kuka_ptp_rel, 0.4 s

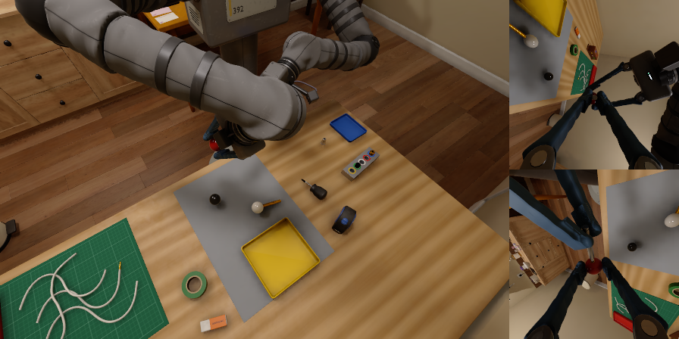R joints 111 40 -121 87 -113 140 -110, 450 -315 1033, -56 -20 -80, 81 6 -58, 33. L joints 53 13 -69 115 46 -53 129, 455 -240 1049, 34 -89 -30, 8 -30 95, 7. Camera 783 -417 1475, -44 28 -86, 53 85 0

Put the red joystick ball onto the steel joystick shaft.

R: PTP_REL {A1 -0.08, A2 -0.57, A3 0.39, A4 -0.09, A5 0.20, A6 0.01, A7 0.66}
R: GRIP(0.0)
L: PTP_REL {A1 -0.61, A2 0.63, A3 -0.69, A4 0.06, A5 -3.07, A6 3.17, A7 -3.34}
L: GRIP(0.2)
